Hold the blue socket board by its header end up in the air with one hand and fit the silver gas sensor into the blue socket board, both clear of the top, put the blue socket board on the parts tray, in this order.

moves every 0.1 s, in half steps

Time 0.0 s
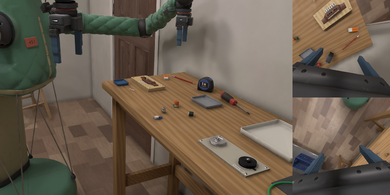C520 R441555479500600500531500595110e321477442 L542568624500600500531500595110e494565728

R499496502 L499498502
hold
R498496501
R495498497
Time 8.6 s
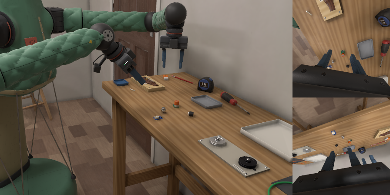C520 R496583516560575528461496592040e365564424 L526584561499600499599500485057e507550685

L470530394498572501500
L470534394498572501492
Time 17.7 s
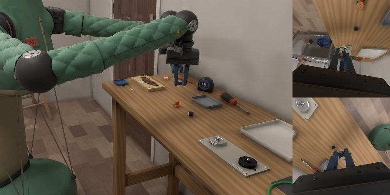C520 R531586516500600504400500500021e423557453 L530577526512575435598501519018e506566684

R503486512499452498500e516492514 L507510471e503502464
R501490510499470498500 L502506483e501510473
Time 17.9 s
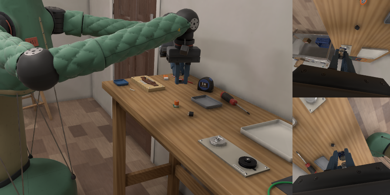C520 R532585517500600503401500484021e424555454 L530579523513575435598501521018e506565681

R498494507500486500500 L500500494
hold
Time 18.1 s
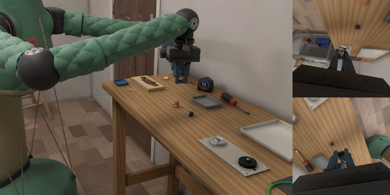C520 R532584517499600503402500480021e424555454 L531579522513574435598501521018e506566680

R499496502500498500500 L499496502
hold
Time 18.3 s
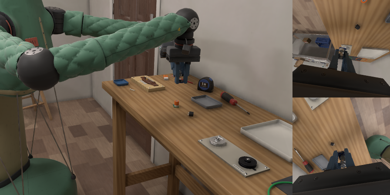C520 R532584517499600503402500479021e424555454 L531579522513574435598501521018e506566680

hold
L498496501500502500508
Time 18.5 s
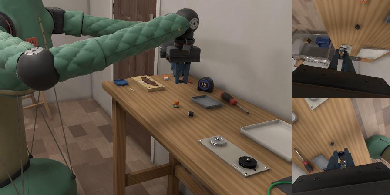C520 R532584517499600503402500479021e424555454 L530579522513574435598501520018e506566680

hold
L498498501
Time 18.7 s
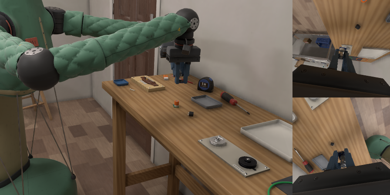C520 R532584517499600503402500479021e424555454 L530579522513574434598501520018e506566680

L498498501498502501500
L498500501
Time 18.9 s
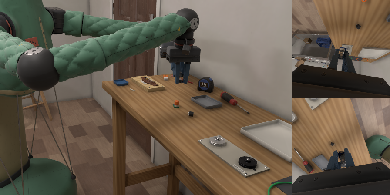C520 R532584517499600503402500479021e424555454 L530579522512574434598501519018e506566680

L499500502500500500508
hold
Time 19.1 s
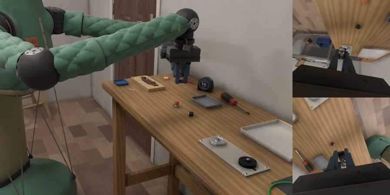C520 R532584517499600503402500479021e424555454 L531579522512574434598501519019e506566680

hold
L499498502
L501500502
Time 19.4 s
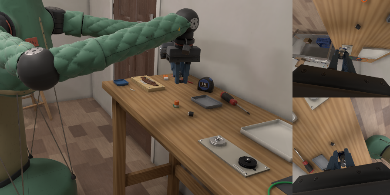C520 R532584517499600503402500479021e424555454 L531579522512574434598501519019e506566680

L501500502500498500500
L499500502
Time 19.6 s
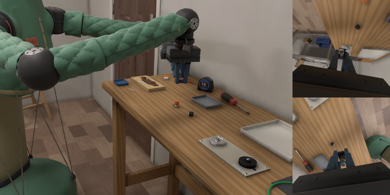C520 R532584517499600503402500479021e424555454 L531580522513574434598501520019e506566680

hold
L499500502
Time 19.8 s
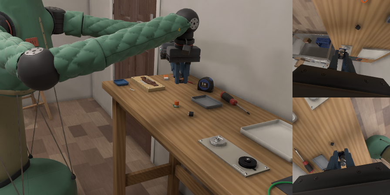C520 R532584517499600503402500479021e424555454 L531580522513574434598501520019e506566680

hold
hold
hold
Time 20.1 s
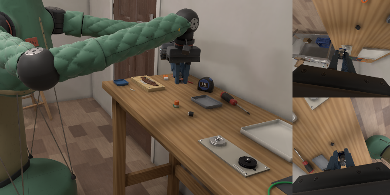C520 R532585517499600503402500479021e424555454 L531580522513574434598501520019e506567680

L499498502500500500540
hold
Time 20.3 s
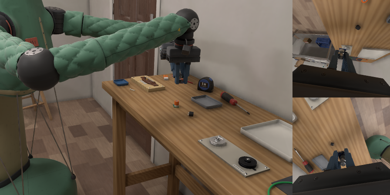C520 R532584517499600503402500479021e424555454 L531580522513574434598501520031e506567680

hold
hold
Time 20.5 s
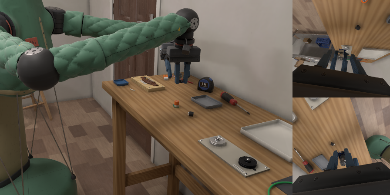C520 R532584517499600503402500479021e424555454 L531580522513574434598501520059e506567680

hold
hold
L499496502499500496500
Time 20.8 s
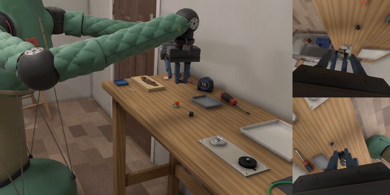C520 R532584517499600503402500479021e424555454 L531580522513574434598501520059e506567680

L499496502501500489500
L497496503503500479500
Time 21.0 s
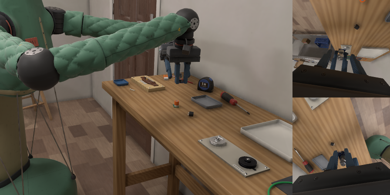C520 R532584517499600503402500479021e424555454 L531580522516574435598496520059e506566680

L496496501506500467500
L497498503510500452500
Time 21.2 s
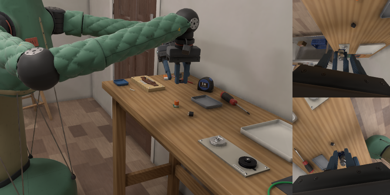C520 R532584517499600503402500479021e424555454 L531580522526573437596482520059e506565680

L497496503513500439500
L497496503515500430500
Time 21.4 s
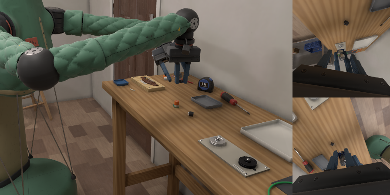C520 R532584517499600503402500479021e424555454 L530580522543567440589459518059e507561680

L498496501514498426500e503478479
L496498501515498424500
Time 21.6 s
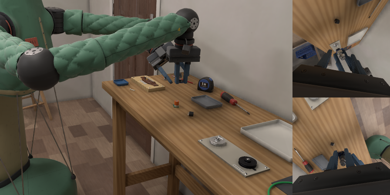C520 R532584517499600503402500479021e424555454 L530580522561556444574434515059e507558679

L496498501515500424500
L499498502514500426500
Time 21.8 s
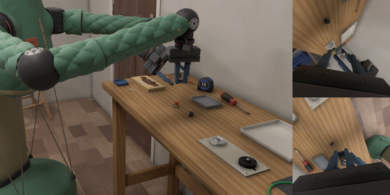C520 R532584517499600503402500479021e425555454 L530580522574541446554417511059e507557677

L501498502514500426500e500508477
L502498501511500433500
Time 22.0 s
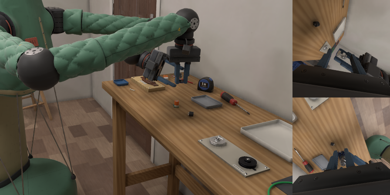C520 R532584517499600503402500479021e425555454 L531581522582523448530405506059e507557675

L504498501511498446500e500504477
L504500501507498457500
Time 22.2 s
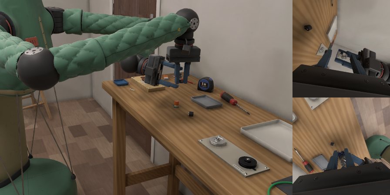C520 R532585517499600503402500479021e425555454 L531581522586509449512401502059e507557673

L504496501505500472500
L503496503502500485500
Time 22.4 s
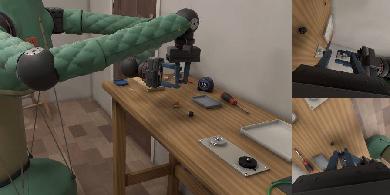C520 R532584517499600503402500479021e425555454 L532581522586502449503400501059e507557672

hold
hold
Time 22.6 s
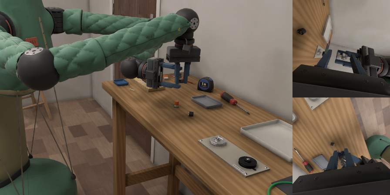C520 R532584517499600503402500479021e425555454 L532581522586501449502400501059e507557672

hold
L502496499500500500488
L504496499500500500481
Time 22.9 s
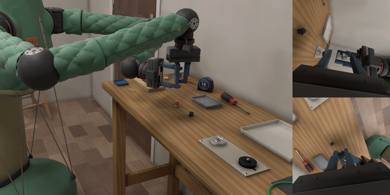C520 R532584517499600503402500479021e425555454 L532581522586501449502400501059e507557671

hold
L501496502
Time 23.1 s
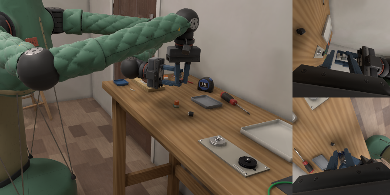C520 R532584517499600503402500479021e425555454 L533581521586501449502400501040e507557671

R499496502 L501496502500500500496
hold
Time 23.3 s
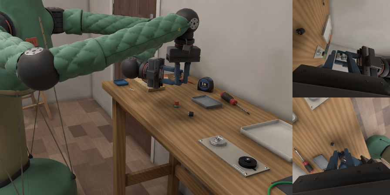C520 R532584517499600503402500479021e425555454 L533581521586501449502400501036e507557671

L499496502
L499496502500500500496
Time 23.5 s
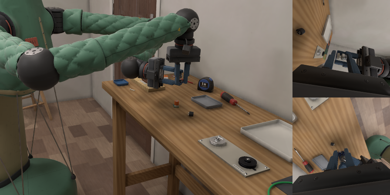C520 R532584517499600503402500479021e425555454 L533581521586501449502400501036e507557671

hold
L499498502500500500493
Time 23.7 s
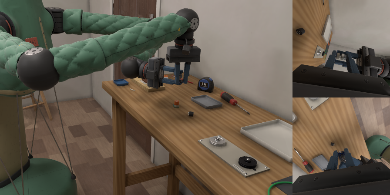C520 R532584517499600503402500479021e425555454 L533581521586501449502400500032e507557671

hold
L499498502498500501470
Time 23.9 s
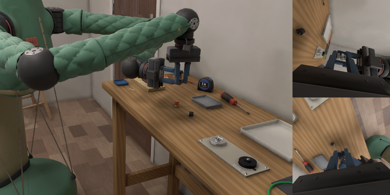C520 R532584517499600503402500479021e425555454 L533581521586502449502400500030e507557671

L499500502
hold
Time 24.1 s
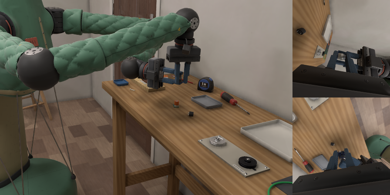C520 R532584517499600503402500479021e425555454 L533581521586501449502400501025e507558671

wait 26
L499496502500500500519
hold
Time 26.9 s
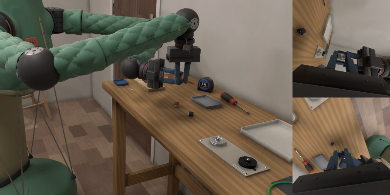C520 R532584517499600504402500479021e425555454 L533581521586501449502400501025e507558671

hold
hold
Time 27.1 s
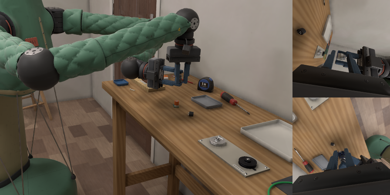C520 R532584517499600503402500479021e425555454 L533581521586501449502400501045e507558671

hold
L489496507e500502500
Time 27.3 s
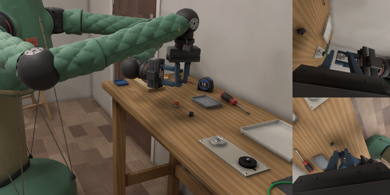C520 R532584517499600503402500479021e425555454 L533581521586501449502400501044e507558671

L479492514e501496502
L462486530
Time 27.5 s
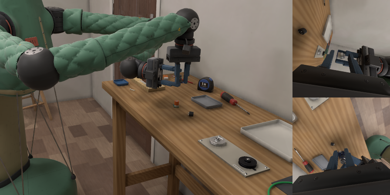C520 R532584517499600503402500479021e425555454 L531581522586501449502400501044e507556672

L449482549
R505496511 L442468571e498494556
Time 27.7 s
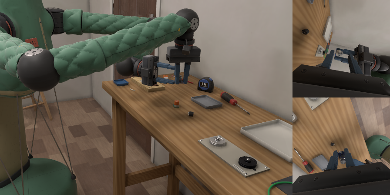C520 R532584517499600504402500479021e425555454 L526579527586501449502400501044e507556676

R513502519 L440456588e495482569
R528508536 L447450590e494474574
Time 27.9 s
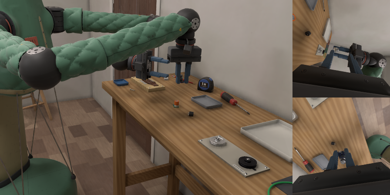C520 R533585519499600504402500479021e426554456 L519575536586501449502400501044e507553683

R543516553 L460460577
R562522573499500498500 L475470554
